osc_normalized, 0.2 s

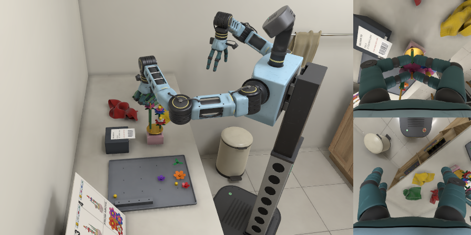R 345 -51 1189, 0 0 -100, 0 100 0, 112, tips 19 -66 131, 19 66 131, -19 66 131, -19 -66 131. L 542 276 1033, 0 0 -100, -33 -94 0, 2, tips 19 9 108, 19 -9 108, -19 -10 108, -19 10 108. Base. Camera -180 1256 1855, 40 -70 -59, -85 -53 6

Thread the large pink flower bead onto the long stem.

[0.000, 0.000, 0.000, 0.000, 0.000, 0.000, -1.00, 0.000, 0.000, 0.000, 0.000, 0.000, 0.000, 0.000, 0.000, 0.000, 0.000, 0.000, 0.000, -0.015, 0.033, 0.132, 0.000, 0.000, 0.000, 0.82, 0.000, 0.000, 0.000, 0.000, -0.006, 0.001, 0.000, -0.007, 0.003, 0.000, 0.008, 0.004, 0.000, 0.000, 0.000]
